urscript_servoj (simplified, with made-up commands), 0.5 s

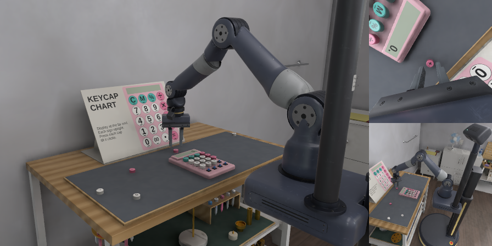R joints -1 60 63 0 56 -142, 625 7 47, 0 0 -100, 61 79 0, 30. Torso joints 520. Base. Camera -334 840 474, 71 -65 -26, -67 -74 1
servoj([-0.0116, 1.0510, 1.1074, 0.0025, 0.9822, -2.4774])
rq_move(185)
set_torso([0.520])
set_base([0.000, 0.000, 0.0000])

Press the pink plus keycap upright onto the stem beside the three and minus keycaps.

servoj([-0.0124, 1.0956, 1.1000, 0.0020, 0.9464, -2.4764])
rq_move(250)
